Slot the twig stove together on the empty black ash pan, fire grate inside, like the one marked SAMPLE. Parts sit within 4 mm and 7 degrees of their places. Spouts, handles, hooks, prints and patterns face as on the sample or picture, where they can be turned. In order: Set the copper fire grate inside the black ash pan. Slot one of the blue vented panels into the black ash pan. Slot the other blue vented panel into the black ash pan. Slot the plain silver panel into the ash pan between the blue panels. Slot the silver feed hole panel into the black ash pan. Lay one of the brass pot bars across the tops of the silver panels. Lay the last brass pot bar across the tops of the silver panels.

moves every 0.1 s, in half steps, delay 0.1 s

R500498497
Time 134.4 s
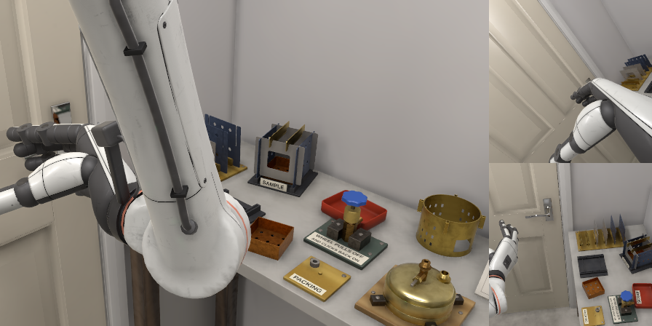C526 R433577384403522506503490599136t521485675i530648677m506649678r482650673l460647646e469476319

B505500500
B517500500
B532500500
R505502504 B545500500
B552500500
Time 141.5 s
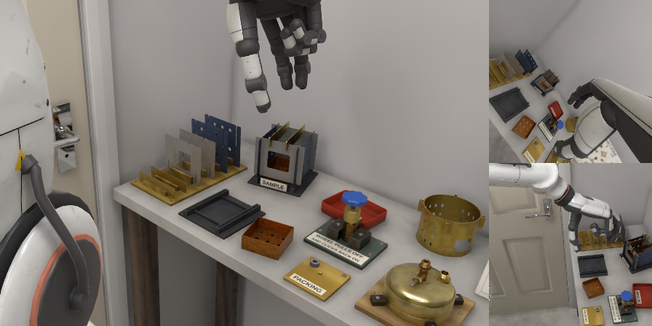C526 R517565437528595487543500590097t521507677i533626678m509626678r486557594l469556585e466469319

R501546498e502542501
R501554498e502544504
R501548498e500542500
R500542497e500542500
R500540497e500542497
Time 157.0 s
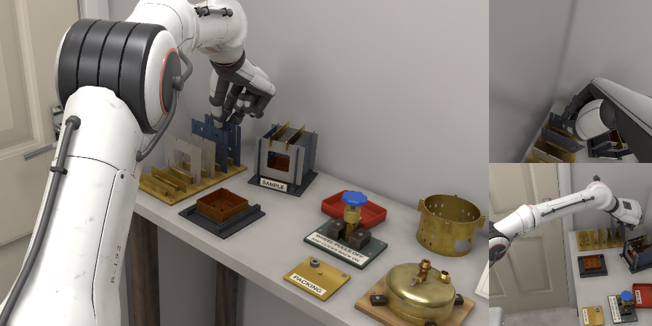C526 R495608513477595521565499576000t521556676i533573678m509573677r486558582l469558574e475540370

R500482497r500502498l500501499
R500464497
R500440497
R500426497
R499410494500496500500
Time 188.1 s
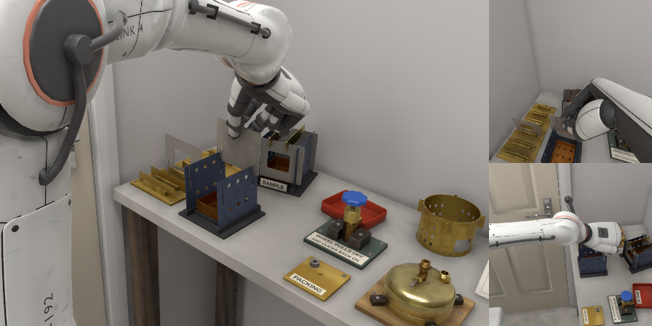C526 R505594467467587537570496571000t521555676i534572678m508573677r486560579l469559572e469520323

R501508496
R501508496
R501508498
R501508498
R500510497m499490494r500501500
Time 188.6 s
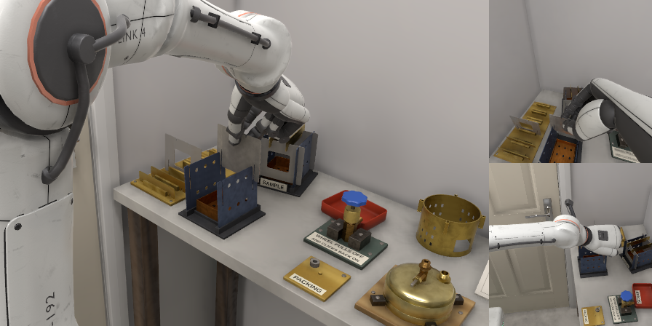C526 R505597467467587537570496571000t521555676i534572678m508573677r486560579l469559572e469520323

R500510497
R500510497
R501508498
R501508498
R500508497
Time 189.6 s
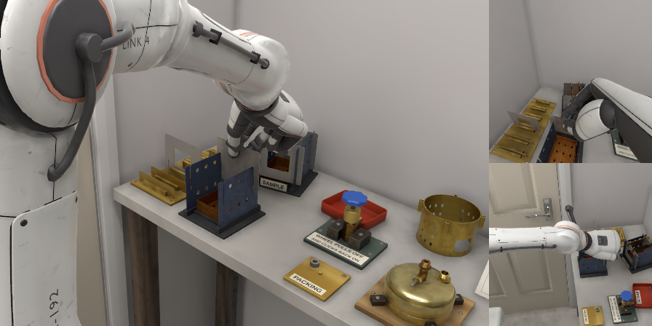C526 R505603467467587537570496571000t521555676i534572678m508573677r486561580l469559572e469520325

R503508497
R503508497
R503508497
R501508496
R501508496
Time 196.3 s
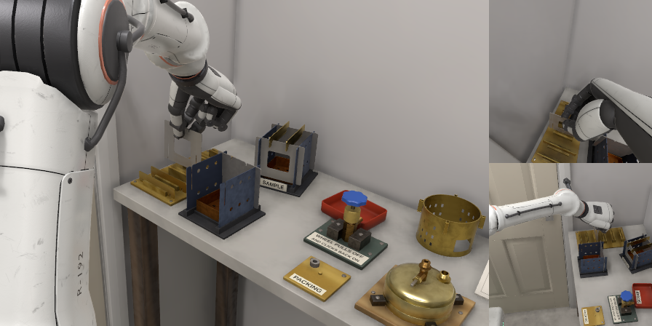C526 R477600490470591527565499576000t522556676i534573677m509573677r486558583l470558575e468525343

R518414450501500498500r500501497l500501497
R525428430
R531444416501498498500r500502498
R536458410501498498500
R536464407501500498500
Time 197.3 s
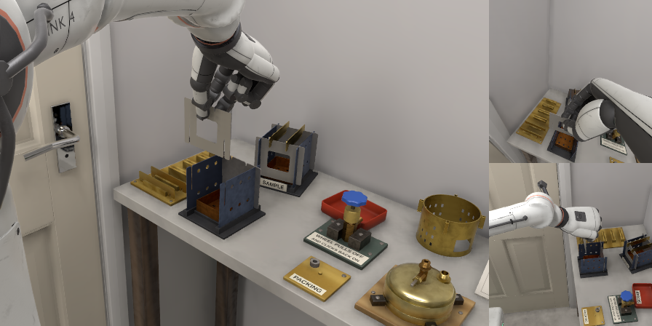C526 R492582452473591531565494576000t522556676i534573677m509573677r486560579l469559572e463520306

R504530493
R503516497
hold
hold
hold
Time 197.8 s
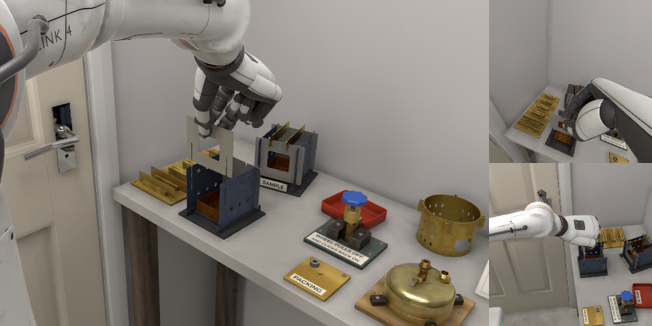C526 R492586451473591530564494576000t522556676i534573677m509573677r486560579l469559572e462520306

hold
hold
R500500500
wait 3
R501500498
R501504498
R501508498502498501500
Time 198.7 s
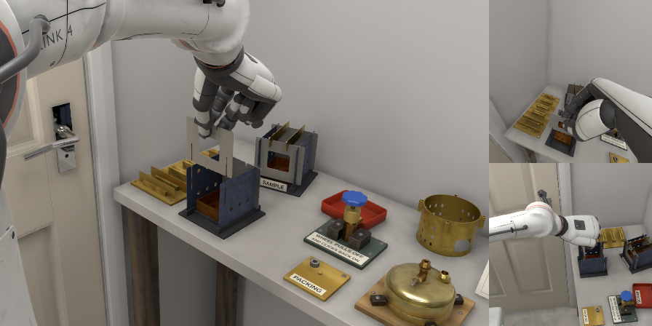C526 R492586452473591530564494576000t522556676i534573677m509573677r486560579l469559572e463520306

R501510498
R501510498
R500508497
R500508497
R500508497
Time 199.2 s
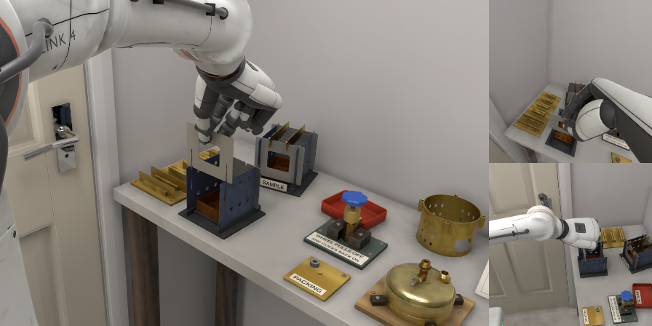C526 R492590452472591530564494577000t522556676i534573677m509573677r486560579l469559572e463520306

R501510498
R500510500498500499500
R498508499
R497508500498500499500
R498508499497500497500
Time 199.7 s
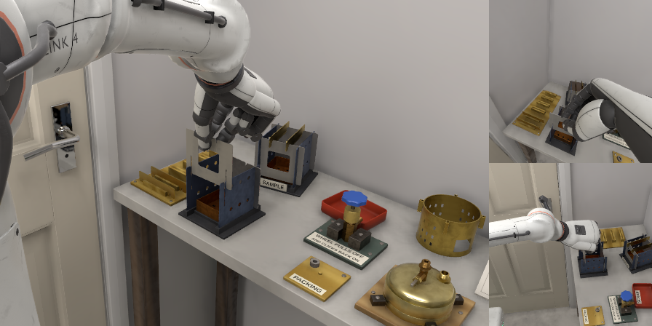C526 R492592452473592530564494577000t522556676i534573677m509573677r486560579l469559572e463520307

R500510500
R500508500500500497500
R497510500500500497500
R497508500498500499500
R498508499497500497500
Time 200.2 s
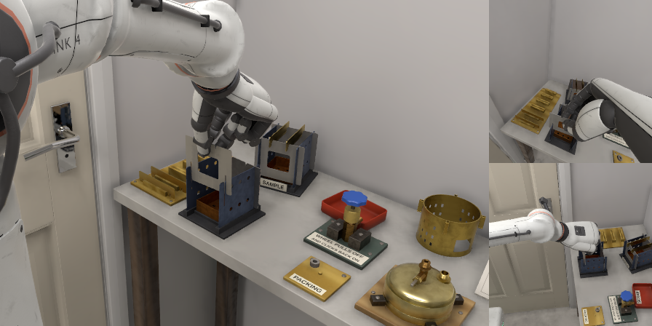C526 R491596452475593528563494577000t522556676i534573677m509573677r486560579l469559572e463520308

R500508500
R500508500500500497500
R500510500
R498508499498500499500
R500512497
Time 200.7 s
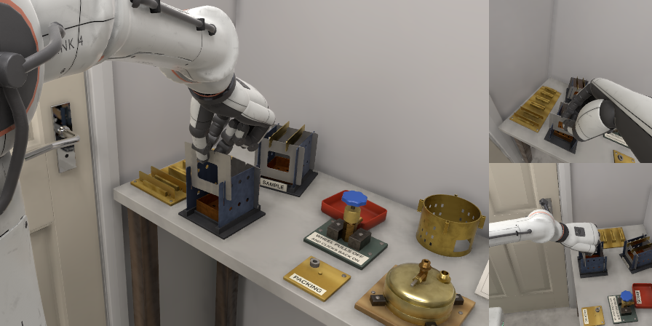C526 R491598453476593527563494577000t522556676i534573677m509573677r486560579l469559572e464520309

R501498498500500500500
hold
hold
hold
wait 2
R501484496
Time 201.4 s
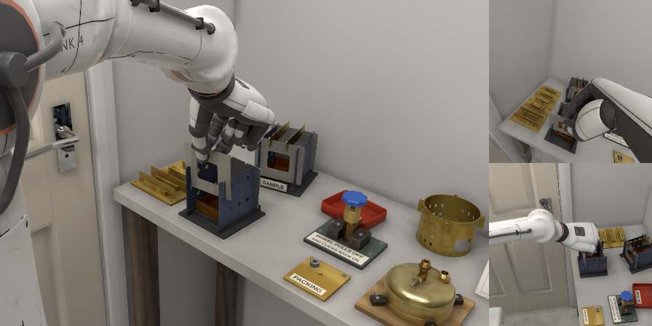C526 R491598453477594527563494577000t522556676i534573677m509573677r486560579l469559572e464520309

R500468497
R500456500
R500456497
R501462496503502503500
R504472493506504505500
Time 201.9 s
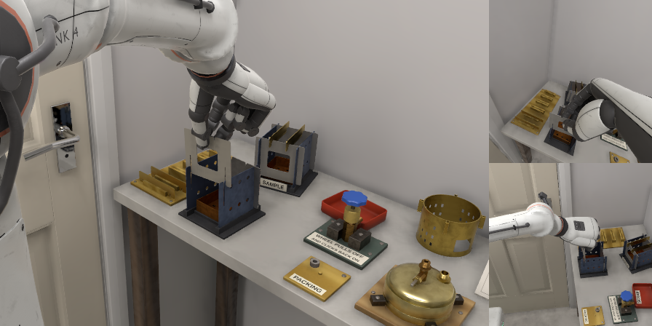C526 R491589453477593527564494577000t522556676i534573677m509573677r486560579l469559572e463520307

R505484491506506508500
R505492491505506507500
Rt503523491m499490495r499501500
R503498497502500501500
R501498498
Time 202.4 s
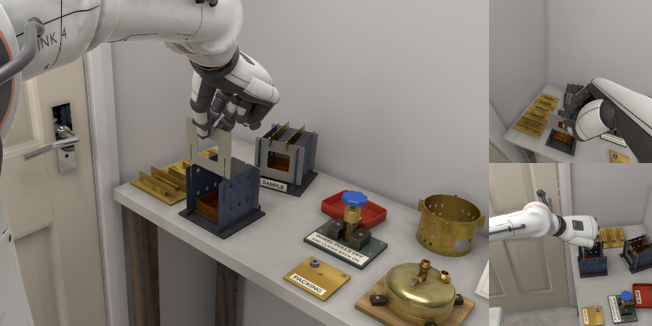C526 R492586451474591532567494574000t522556676i534573677m509573677r486560579l469559572e462520305

hold
hold
R501502498
R500508497500502500500
R498510499
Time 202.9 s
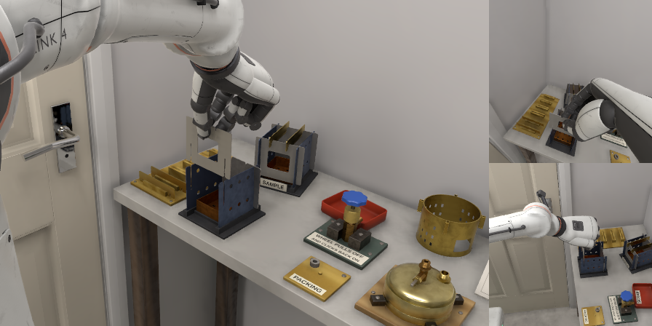C526 R492587451473591532567494574000t522556676i534573677m509573677r485560580l469559572e462520305

R498508499
R501510498
R501510498
R501510498
R501510498
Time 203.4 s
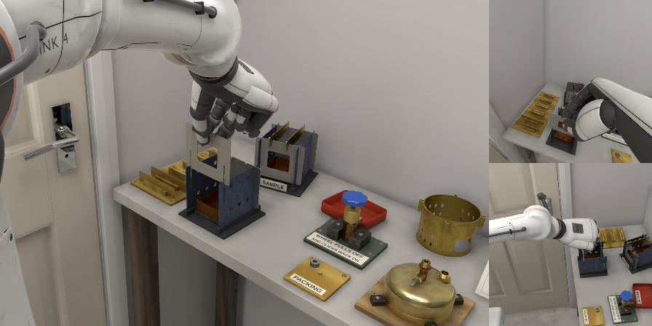C526 R492590452474591532567494574000t522556676i534573677m509573677r485560580l469559572e463520305

R501510498
R500510497
R500510497
R501510498
R501510498
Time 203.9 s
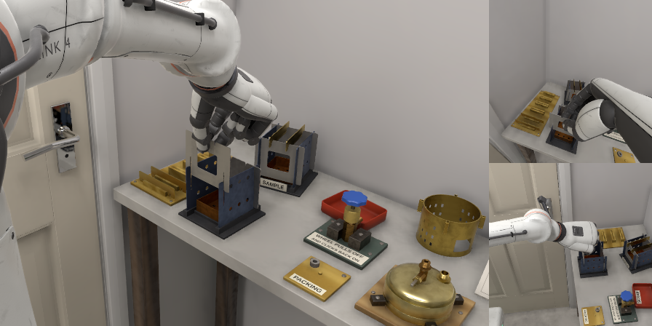C526 R491593451474591532567493574000t522556676i534573677m509573677r485560580l469559572e463520306

R501508498
R500508497500500500500
R500508497
R501510498
R501510498
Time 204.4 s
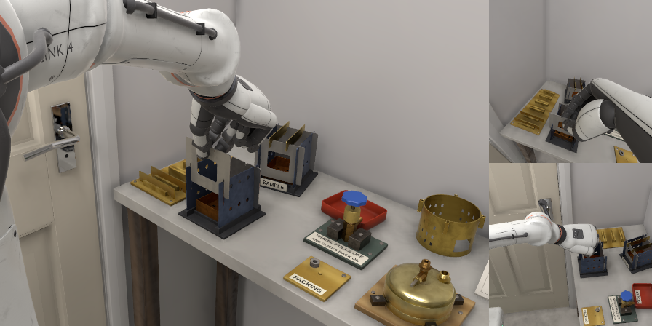C526 R491596451474591532567494574000t522556676i534573677m509573677r485560580l469559572e463520306

R501510498
R500508497
R500510497
R501510498
R501510498
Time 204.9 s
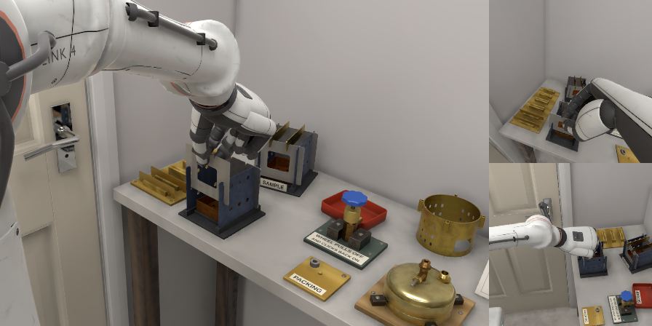C526 R491600451473591532567494574000t522556676i534573677m509573677r485560580l469559572e463520307

R501508498
R500510497
R500510497
R501510498
R503510497
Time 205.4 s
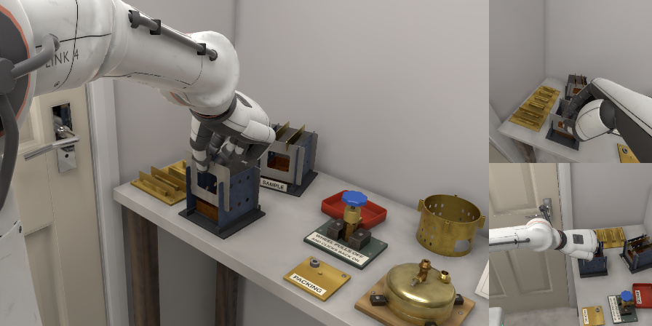C526 R492603451474591532567494574000t522556676i534573677m509573677r485560580l469559572e463520308

R503510497
R501508498
R501510498
R500510497
R500510497
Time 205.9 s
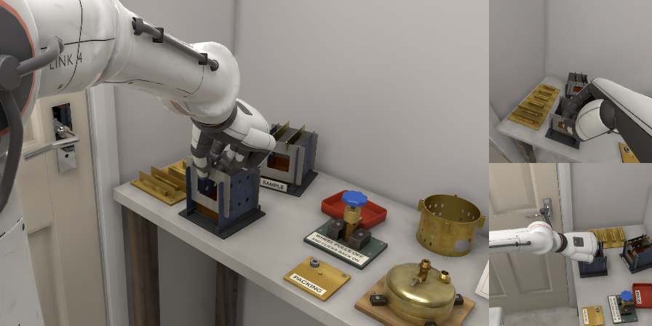C526 R492606451473591532567494574000t522556676i534573677m509573677r485560580l469559572e464520309

R501508498
R501510498
R500508497
R500506497
hold
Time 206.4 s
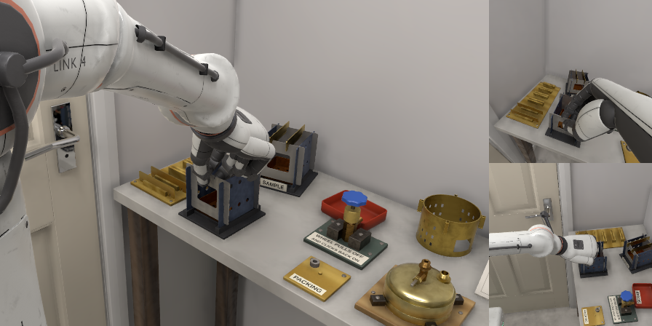C526 R492609451474591532567494574000t522556676i534573678m509573677r485560580l469559572e464520310

hold
R501500498
hold
Rt502514495i498494498m499494497
Rt500502500i500499500m500499500
R500498497t500499500i500501500m500501500
Rt500499500i500501500m500501500
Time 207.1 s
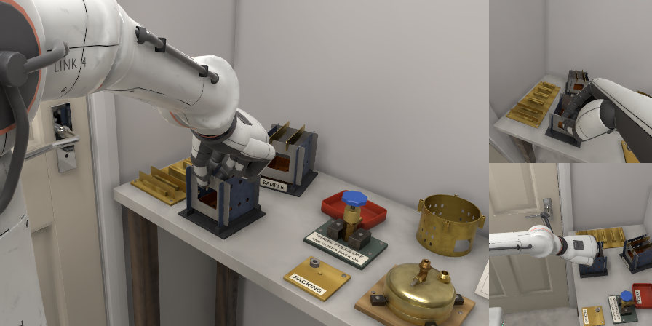C526 R492609451474591532567494574000t522555676i534574678m509574678r485560580l469559572e464520310

Rt500498499i500502499m500502499
Rt500498500i500502500m500502500
Rt500494500i501510501m500508500r500499502l501498503
Ri500508500r500499505l500499505
Rt500498501i500505500r501496507l501496506
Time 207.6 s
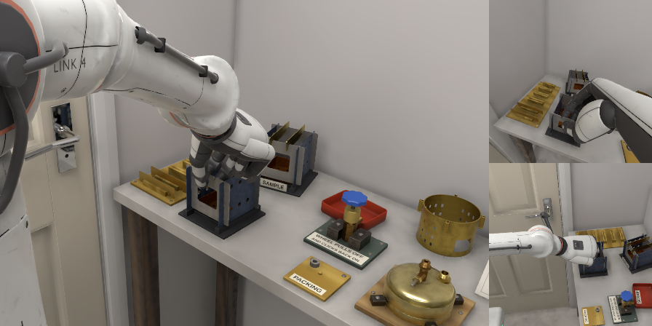C526 R492609451473591532567494574009t522551676i534581678m509580677r485560581l469558574e464520310

Ri499501500r500498508l501498507
Rr500500506l501500505
Rr500500506l501500505
Rr500500503
Rr500500503
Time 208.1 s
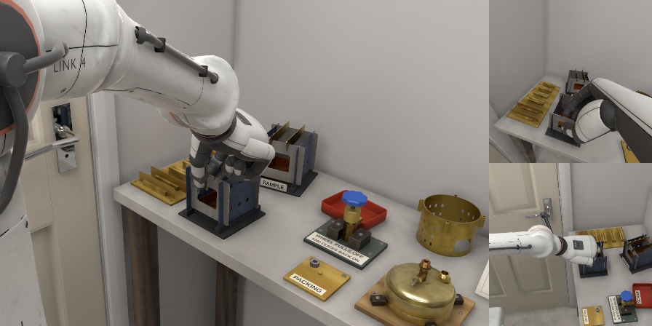C526 R492609451474591532567494574012t522550677i534584678m509583677r486557592l470556583e464520310

Rr500500502l500500501
R501492498t500501500i500499500
R501478498t500505499i500497499m499499500r500500499
R500458500t500502500i500498500r500499500
R496442502t500502499r500499500
R488442508498500496500t500505498i500497499m500498499r500500498l501501498
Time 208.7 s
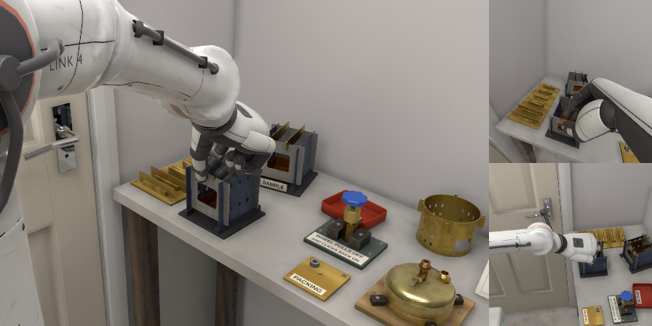C526 R492603451474591532567494574008t522553676i534582678m508583677r486557594l469555584e463520307

R474460522495500491500t500499500i500499500m501501500r500501500l501500500
R458482538492500488500t500502500i500498500m500499500r500501499l501500500
R444506552490500484500t500505499i499498499m500498499r500501497l500500497
R433520561490498481500t501509498i499496499m500496499r500500496l501500496
R431528564490498478500t499496501i500502500m500499501r500499502l500500501
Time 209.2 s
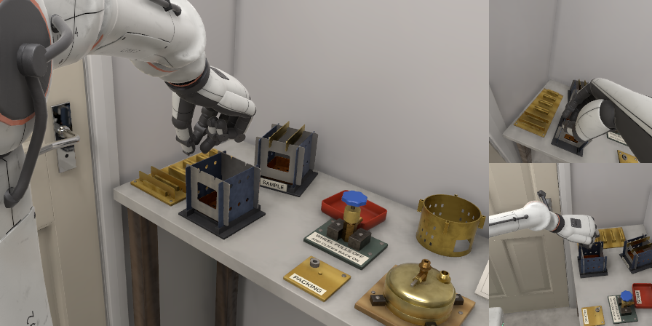C526 R481598461484595526567491574001t522557675i533578677m509581677r486558591l470556582e465520318

R436534558490500481500t499493502i501503501r500500503
R446544549492500485500r500500503
R459554536495498488500r500500501
R474558522496498492500
R485554511
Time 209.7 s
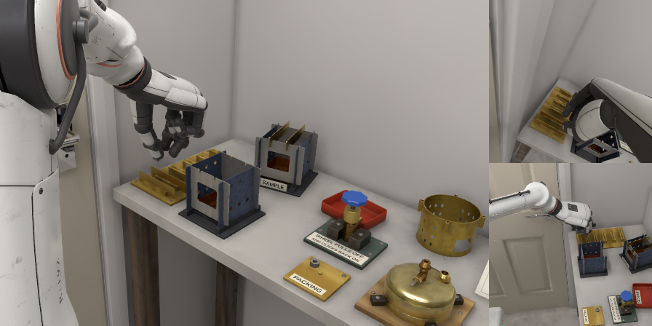C526 R467610474499599516564488576007t521553677i534580678m509580678r486557593l470556584e462523338

R496542505501500498500
R498528499
R498510499
hold
R501498498
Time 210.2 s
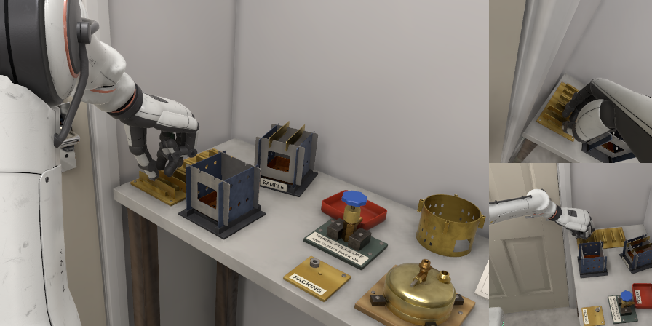C526 R466619475500599516564487576007t521552677i534580678m509580678r486557594l470556584e461524341

hold
R501502498
R501512496
R501518496500498500500
R500518497
R500516497
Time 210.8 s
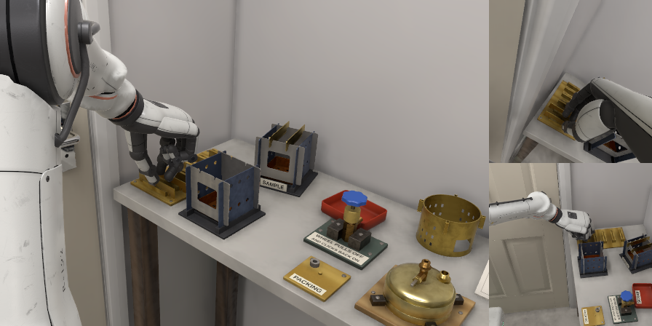C526 R466622475500599516564487576007t521552677i534580678m509580678r486557594l470556584e461524341

R500514497
R501512498
hold
hold
hold
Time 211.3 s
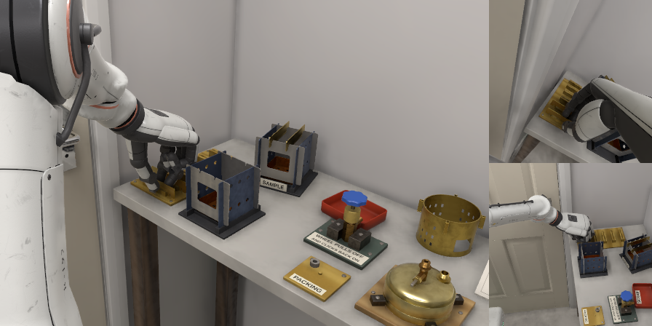C526 R466625475500599516564487576007t521552677i534580678m509580678r486557594l470556584e461525342

hold
Rt500505500i500496500m500496500
Rm500495500
Rt500505500i500495500m500495500
Rm500498500
Rt501507498i499497499m500496498r500500499l500500499
Rt502515494i498494497m499493495r500500496l501501497
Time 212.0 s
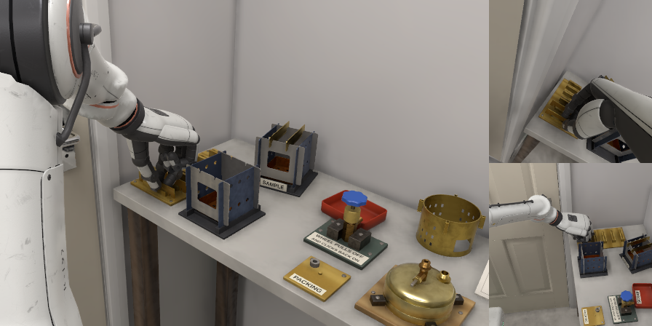C526 R466625475500599516564487576000t521556677i534576678m509577679r486557594l470556584e461525342

Rt503522491i497491496m499489494l501501496
Rt502520492i498490496r500500496l501501496
Ri498489496m499488494r500500496l501501497
Rr500500496l501501497
Rr499501496l500501497
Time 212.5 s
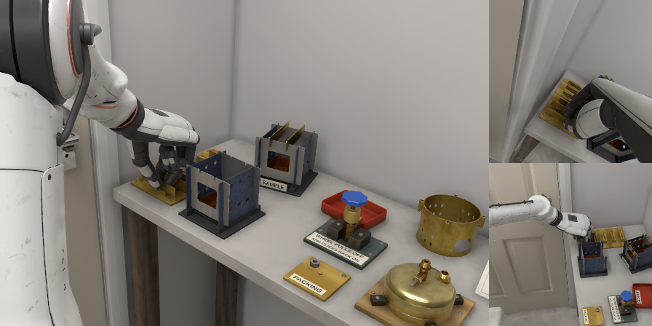C526 R466625475500599516564487576000t521560676i534577678m508577678r486557588l470557579e461525342

Rr499501496l500500497
Rr500501496l500501497
hold
Rt502518493r500501497l500501497
R500496497
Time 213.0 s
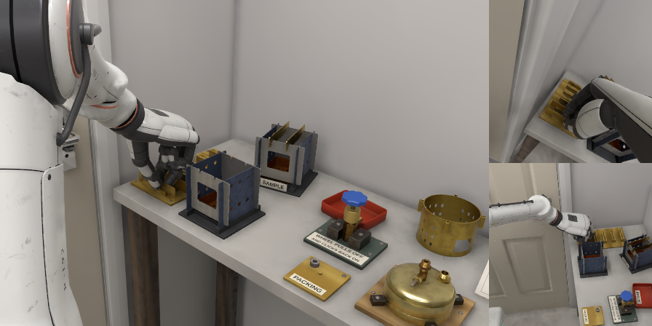C526 R466625475500599517564487576000t521560676i534577678m508577678r486558582l470559574e461525342

R501490498r499502498
R501478498
R501460498
R505444497500496500500m500490495r500502499
R514428493500486500500
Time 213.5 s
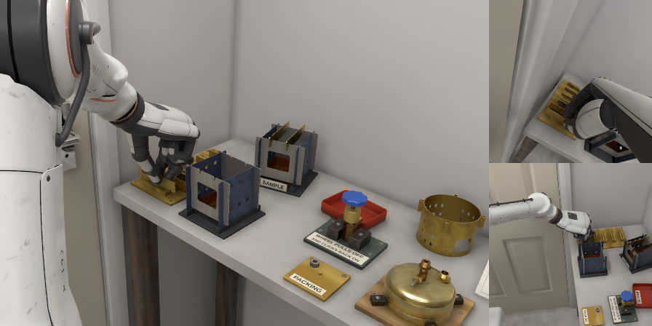C526 R466619475500599516563487576000t521559676i534576678m508576677r486560580l469559573e462524340

R520426488499476502500
R527436486497470500500
R530450486497466500500
R530462486499466502500
R530470486499466502500
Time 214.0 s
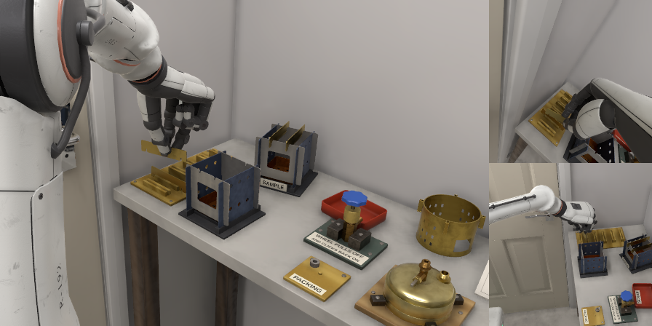C526 R472603472496599514542489590000t521559676i534576678m509576678r486561579l469559572e465521330

R532474487497466500500
R532476487500466500500
R531480484500466500500
R531480484499466502500
R530482486499464502500
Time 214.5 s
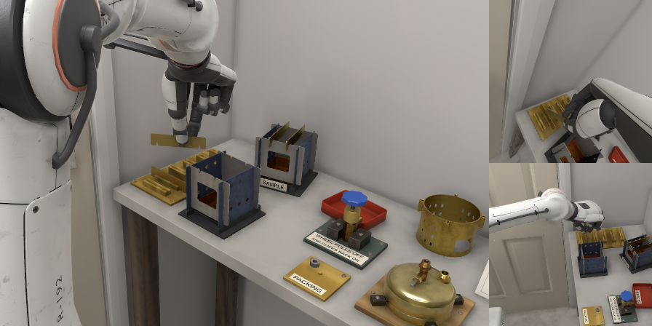C526 R481597469493599511512490599000t521559676i534576678m509576677r486561579l469559572e468521328

R530482486497464500500
R531482484497464500500
R531482484499464502500
R530482486499466502500
R530482486497466500500
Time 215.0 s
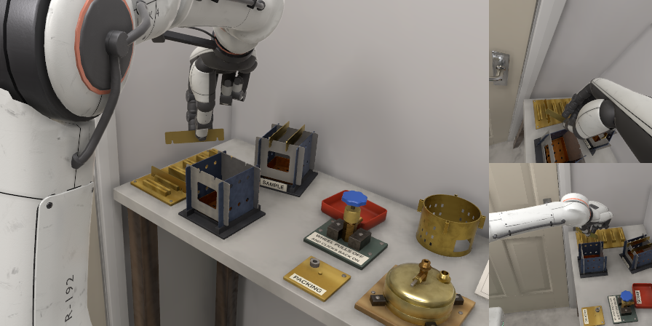C526 R489592465490599507478491597000t521559676i534576678m509576677r486561579l469559572e473522334

R531484484497464500500
R531488484496464502500
R531492484496466502500
R531496484496466499500
R530504483496466499500
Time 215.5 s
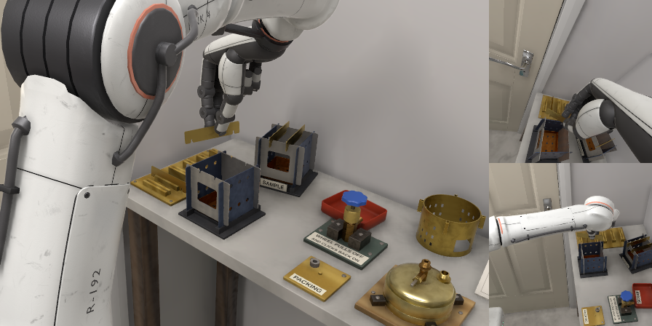C526 R497589462489599502448493585000t521559676i534576678m509576677r486561579l469559572e480526344

R528514485494466501500
R526532488494472501500
R519544490497480500500
R509542492497488500500t501518493i497489495
R502530494
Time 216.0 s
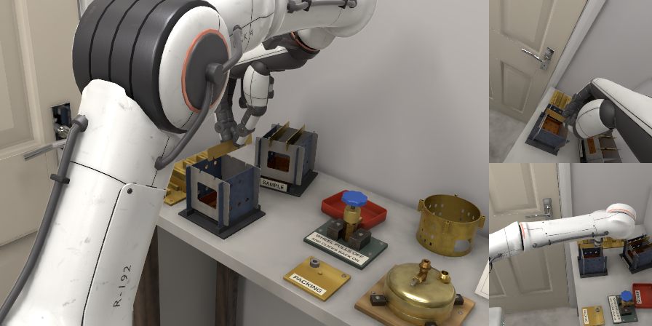C526 R503596459490599497428495569000t521559676i534576678m509576677r486561579l469559572e487531352

R500516497
hold
hold
hold
R501500496503498503500
R503504497506498508500
